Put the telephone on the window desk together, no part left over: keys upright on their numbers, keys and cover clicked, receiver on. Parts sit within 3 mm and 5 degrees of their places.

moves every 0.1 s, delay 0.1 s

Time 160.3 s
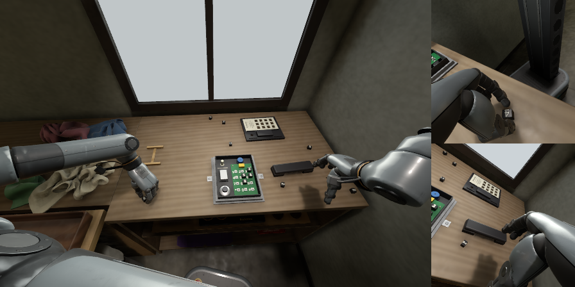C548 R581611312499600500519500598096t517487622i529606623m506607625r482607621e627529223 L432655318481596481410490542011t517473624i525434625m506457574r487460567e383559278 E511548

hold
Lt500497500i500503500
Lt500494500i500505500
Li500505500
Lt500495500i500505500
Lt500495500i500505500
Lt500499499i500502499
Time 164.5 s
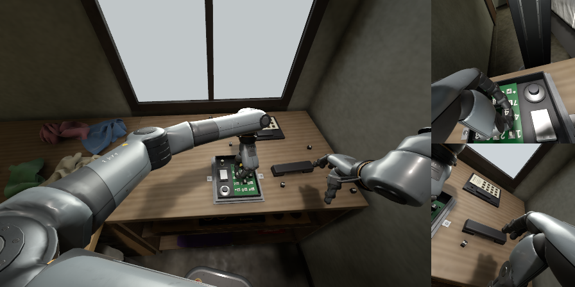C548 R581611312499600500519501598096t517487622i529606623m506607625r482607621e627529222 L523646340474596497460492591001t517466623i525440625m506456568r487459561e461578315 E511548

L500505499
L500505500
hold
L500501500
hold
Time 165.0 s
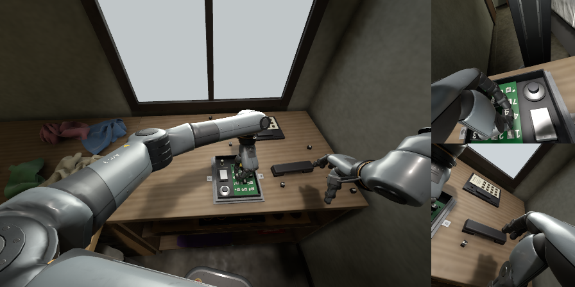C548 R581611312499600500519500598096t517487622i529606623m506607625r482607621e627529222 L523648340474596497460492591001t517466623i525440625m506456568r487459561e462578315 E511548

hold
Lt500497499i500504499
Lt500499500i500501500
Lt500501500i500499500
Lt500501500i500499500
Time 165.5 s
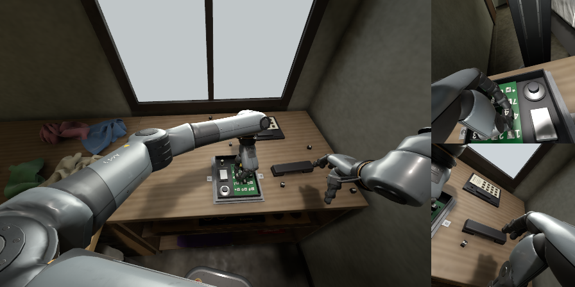C548 R581611312499600500519500598096t517487622i529606623m506607625r482607621e627529222 L523648340474596497460492591002t516466623i525440625m506456568r487459561e462578315 E511548

Lt500502500i500498500
Lt500502500i500498500
hold
Lt500502500m500500503r500501503
L500499500m500500505r500501504
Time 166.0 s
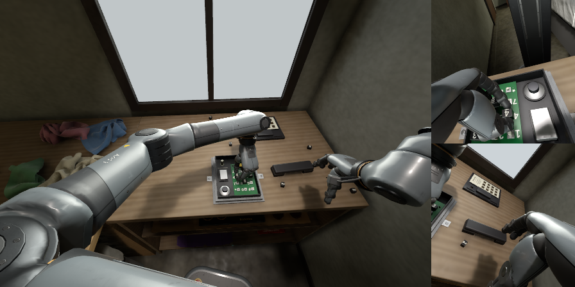C548 R581611312499600500519500598096t517487622i529606623m506607625r482607621e627529222 L523648340474596497460492591006t516469623i525437625m506456568r487459561e462578315 E511548

L500493500m500500505r500501505e497494503
L500488500r500500503
L499491500m500500502r500500502
hold
L500499500
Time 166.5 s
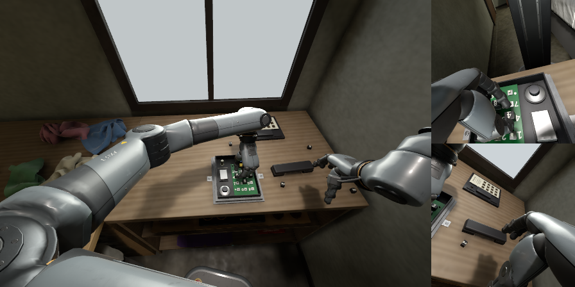C548 R581611312499600500519500598096t517487622i529606623m506607625r482607621e627529222 L523644340474597497460492591007t516470623i525437625m506457574r487460566e460576316 E511548

hold
hold
hold
L498499504500500493500
L496498507501500485500
L495498509502500483500
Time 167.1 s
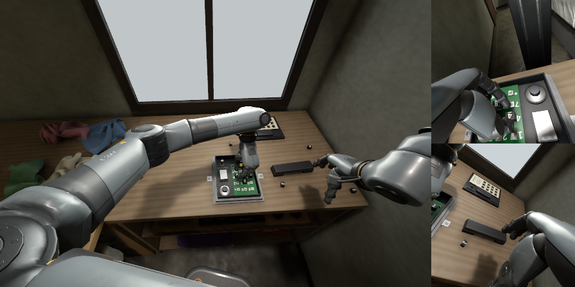C548 R581611312499600500519500598096t517487622i529606623m506607625r482607621e627529222 L523644341478597497460493591007t516470623i525437625m506457575r487460566e459577316 E511548

L495498508502501484500
L497501505501501490500
L500505501500500496500
L502509500
L500511500
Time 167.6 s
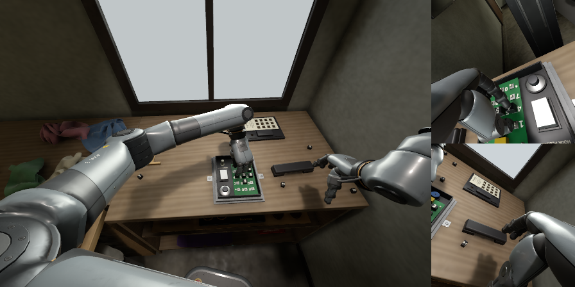C548 R581611312499600500519500598096t517487622i529606623m506607625r482607621e627529222 L523645344500600500460500592007t516470623i525437625m506457575r487460566e449580315 E511548

L499509500
hold
Li500497501
Li500496501
hold
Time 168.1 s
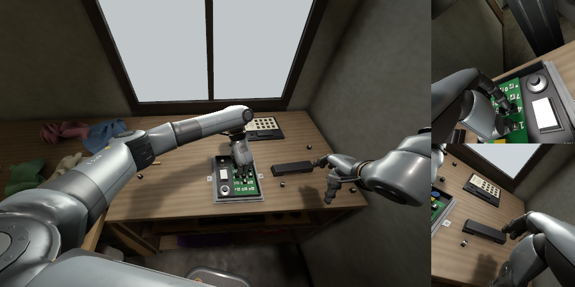C548 R581611312499600500519500598096t517487622i529606623m506607625r482607621e627529223 L523645344500600499460501592006t516470623i525439624m506457575r487460566e450580316 E511548

Rm500493500r500499500 Li500496501
Rm500467495r502480501 Li500495502
Rm500445474r504449488
Ri500499500m500449458r505438458
Rm500472461r503458448 Li501494502
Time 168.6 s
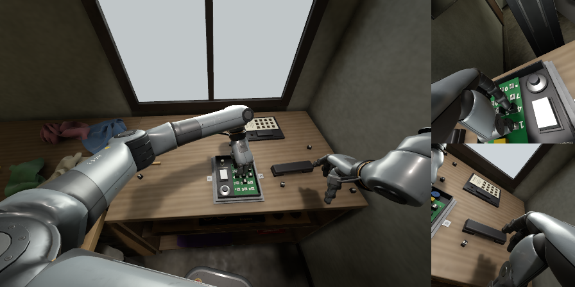C548 R581611312499600500519500598079t517487622i529606624m506560609r485568616e627529223 L523645344500600499460501592006t516470623i525439624m506457575r487460566e450580316 E511548

hold
Rm500497492r500498487
Rm500499495r500500495 L499509501
Rt500503501i499492502m500500496r500500497 L499506501i501493502
R500500502t500508502i499487502 L497493501
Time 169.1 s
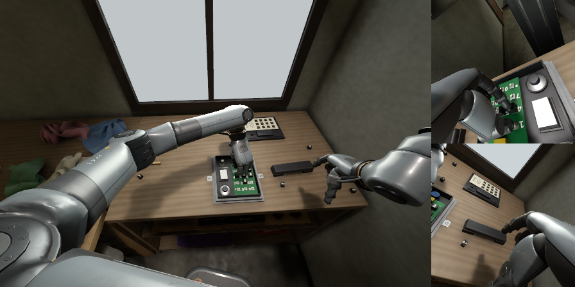C548 R581611312499600500519500598069t517488622i529603624m506544576r487540568e627529223 L523645345500600499460501592007t516470623i525438625m506457575r487460566e450580316 E511548

R500499502t500512502i499485501 L493478500
R500498500t500510501i499489500 L479469498i500500499e471487504
Rt500511500i499490500 L462469495i500504499
Rt500509500i499489500 L450473494i500504499
Rt500510500i499489500 L446477495i500503499
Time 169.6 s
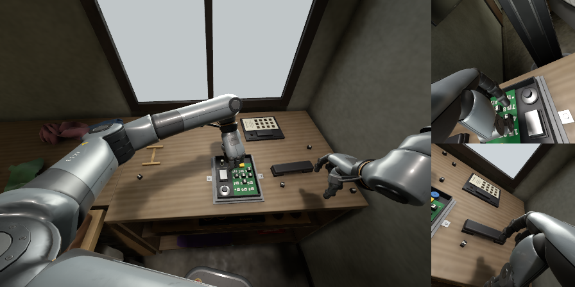C548 R581611312499600500519500598042t517504624i527583625m506544575r487540567e627529222 L509631343500600501460499591008t516470623i525435625m506457575r487460566e432575315 E511548

Rt500510500i499489500 L445479495
Rt500509500i499489500 L445479495i500501500
Rt500508500i500494500 L444478494e456480483
Rt500508500i500496500 L444478494
Rt500509500 L444478494
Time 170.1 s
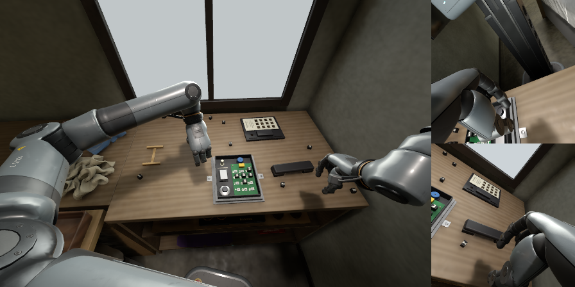C548 R581611312499600500519501598022t517517624i526569625m506544575r487540567e627528222 L479619339500600501460499591007t516470623i525437625m506457575r487460566e407567305 E511548

Rt500503499i500494498r500500499 L447479495
Rt501513497i499484495m500500497r500500497 L456483496
Rt500501500i500499500m500499500r500500499 L468488497
Rt500509498i500496499m500500499r500500499 L483493499
Rt499497501i501509502m500500502r500500502 L494498500
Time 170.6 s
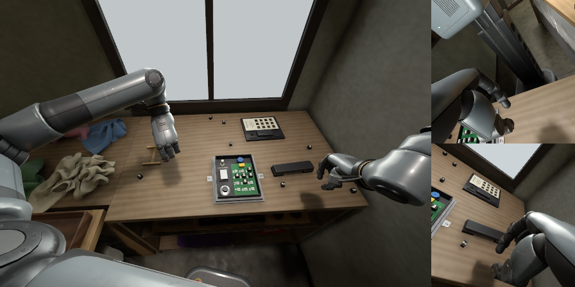C548 R581611312499600500519500598009t517527623i525561623m506543574r487540565e627528222 L459611337500600501460500591007t516470623i525437625m506457575r487460566e396559297 E511548

Rr500500501
hold
hold
R497501500500501502500
R491504500499502506500
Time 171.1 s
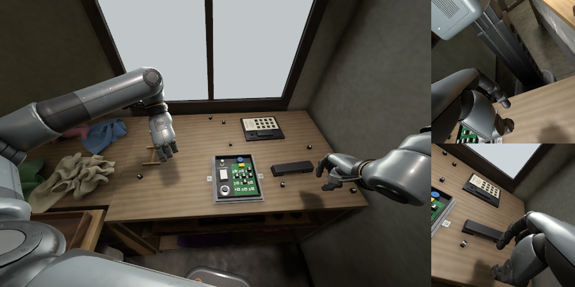C548 R581611312499600500519501598014t517525623i525567624m506544575r487540566e627529222 L458611337500600500460500592007t516470623i525437625m506457575r487460566e395559296 E511548

R483507500498504512500
R473509500496507519500
R465510501494511525500
R458510502493514531500e504519515
R452507504491518538500e505525513
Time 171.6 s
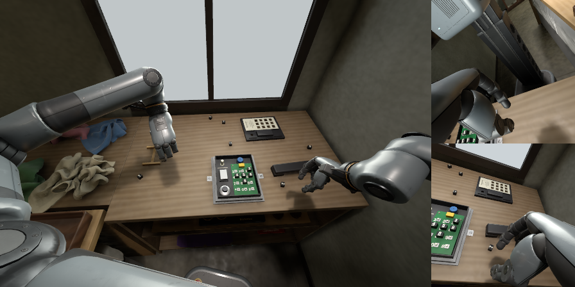C548 R563615312460591494531520593014t517525624i525567624m506544575r487540566e629534228 L459611337500600500460500592007t516470623i525437625m506457575r487460566e395559296 E511548

R450502507488524543500e504529514
R452497512485529547500e502534514
R457493519482533551500e502539510
R468491527478539555500e499545506 L500500500
R483491536474544558500e496551501
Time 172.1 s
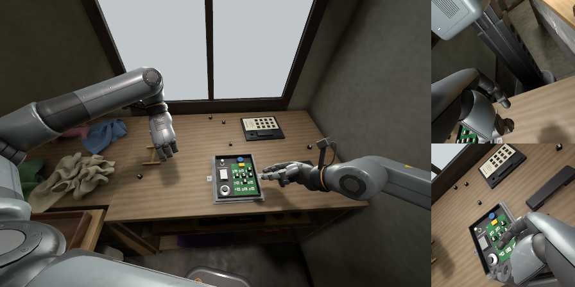C548 R537610321405526517531577556014t517525624i525567624m506544575r487540566e630554235 L459611337500600500460500592007t516470623i525437625m506457575r487460566e395559296 E511548

R501493544471548561500e492556495
R523495552470554566500e487560489
R546495556471559571500
R567494553476561573500
R583493544483560572500
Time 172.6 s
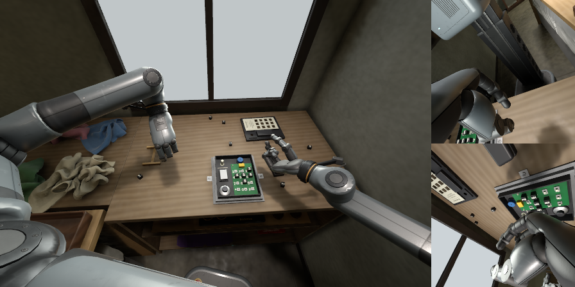C548 R551605349466470589454588512014t517525624i525567625m506544575r487540566e625578231 L459611337500600500460500591007t516470623i525437625m506457575r487460566e395559296 E511548

R591494528490557568500e467552484
R593499511495554563500e466544487
R589506495498552559500e466538491
R580515481500549555500e466533492
R569523471500545550500e467529493
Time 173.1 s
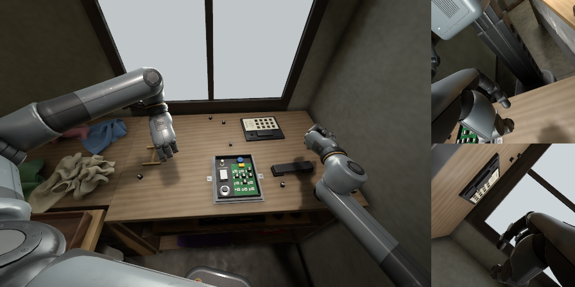C548 R603607357573516566432508573014t517525624i525567625m506544575r487540566e609603224 L459611337500600500460500591007t516470623i525437625m506457575r487460566e395559296 E511548

R557529465500542545500e469524494
R544533462500538540500e471520495
R532532462500533534500e474516495
R522530465500528528500e478513496
R515524471500523521500e483509497
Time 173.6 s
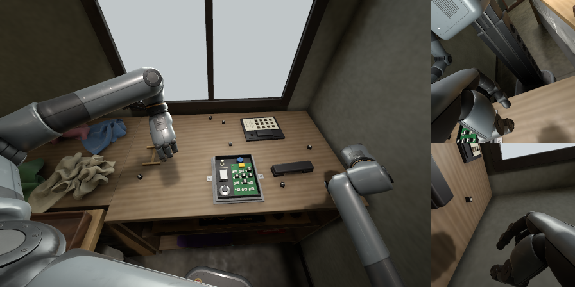C548 R628626336565575514501481598014t517525624i525567625m506544575r487540566e594614220 L459611337500600500460500591007t516470623i525437625m506457575r487460566e395559296 E511548

R509518477499517515500
R505510486499511510500
R502504494
R501501499500502501500
hold
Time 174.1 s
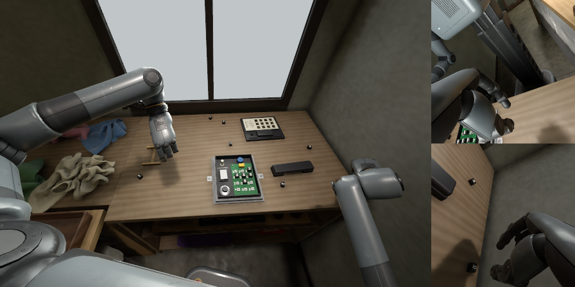C548 R631634327549587500526485595014t517525624i525567625m506544575r487540566e588617219 L459611337500600500460500591007t516470623i525437625m506457575r487460566e395559296 E511548

R500499500
hold
R501507500
R502519500
R504524500
R508521499
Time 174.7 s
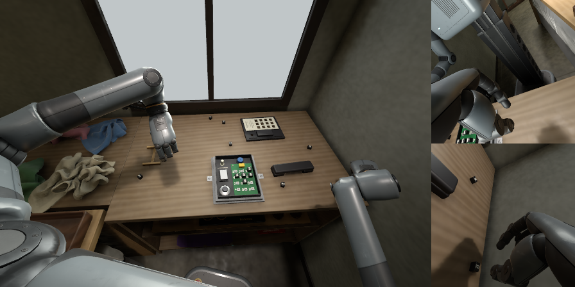C548 R631639327549587500527485595014t517525624i525567625m506544575r487540566e587618218 L459611337500600500460500591007t516470623i525437625m506457575r487460566e395559296 E511548

R507514499
hold
R501500500
hold
R500500500
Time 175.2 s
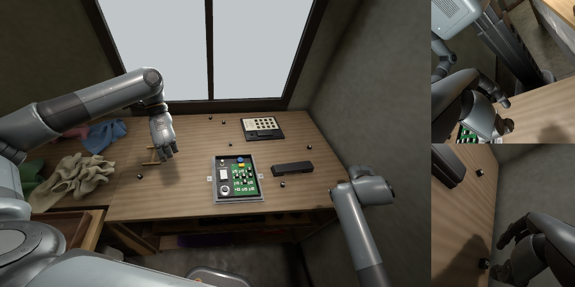C548 R634644327549587500527485595014t517525624i525567625m506544575r487540566e587618218 L459611337500600500460500591007t516470623i525437625m506457575r487460566e395559296 E511548

hold
R501502500
R506511500
R511519501500499500500
R513522501
R512519500
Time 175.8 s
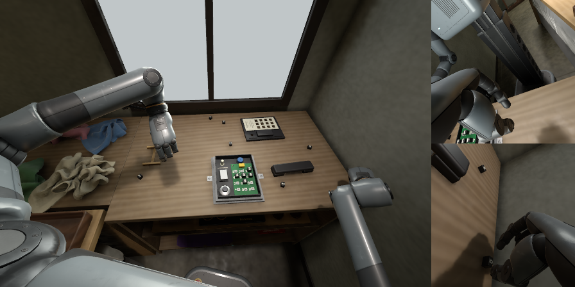C548 R637650327549587500526485595014t517525624i525567625m506544575r487540566e587618218 L459611337500600500460500592007t516470623i525437625m506457575r487460566e395559296 E511548

R507511500
hold
hold
hold
Rt500504500i500498500
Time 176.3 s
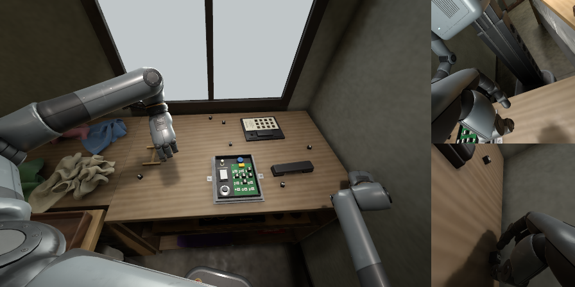C548 R639654328549587500526485595014t517525624i525567625m506544575r487540566e587618219 L459611337500600500460500591007t516470623i525437625m506457575r487460566e395559296 E511548

Rt500506500i500497500
Ri500496500
Rt500505500i500496500
Rt500504500i500496500
Rt500504500i500496500
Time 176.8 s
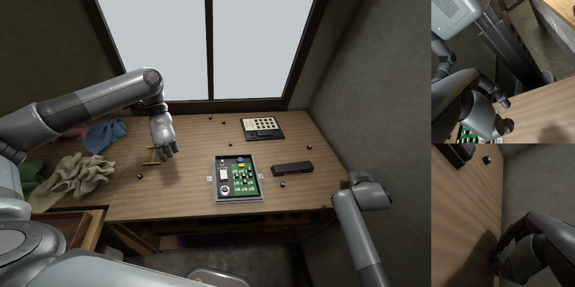C548 R639654328549587500526485595005t517531624i525563625m506544575r487540566e587618219 L459611337500600500460500591007t516470623i525437625m506457575r487460566e395559296 E511548

Rt500501499i500499499m500500499
Rt501504499i500497499m500500497r500501498
Rr500500497
R499499500t501505499i500496499m500500497r500500497
R497495500i500495499m500500497r500500497
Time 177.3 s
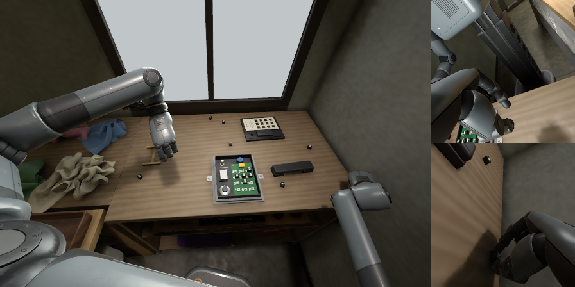C548 R639654328549587500526485595004t517532623i525563625m506544573r487540564e587618219 L459611337500600500460500591007t516470623i525437625m506457575r487460566e395559296 E511548

R491485500m500500497
R485475499m500500497r500501498
R478470499500498500500r500501498
R470471499499494500500
R459480499499486500500e504497485
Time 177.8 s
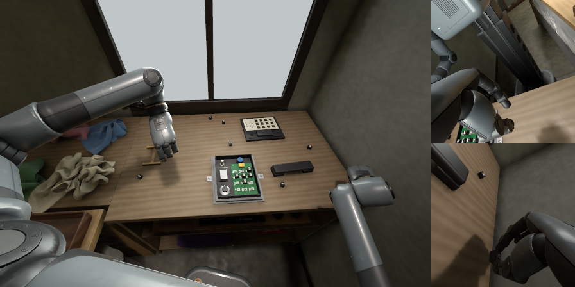C548 R629641327549587502522485596004t517532623i525562625m506544568r487541560e586618217 L459611337500600500460500592007t516470623i525437625m506457575r487460566e395559296 E511548

R450491499500478500500e506494477
R445497498500474500500e507492475
R443498498500473500500e510490478
R442499498500473501500
R443500498500472501500
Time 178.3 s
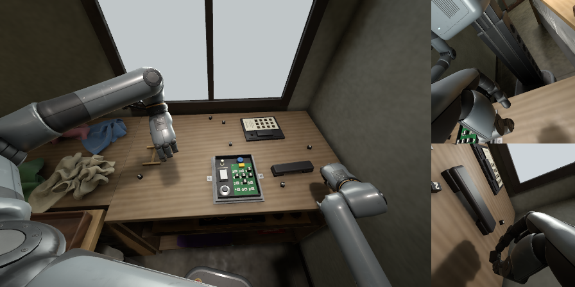C548 R600638327544587524477485596004t517532623i525562625m506544568r487541560e591614205 L459611337500600500460500591007t516470623i525437625m506457575r487460566e395559296 E511548

R443500498500472501500
R444499498500472501500
R444499499500472501500
R444499499500472501500
R444500499499472501500
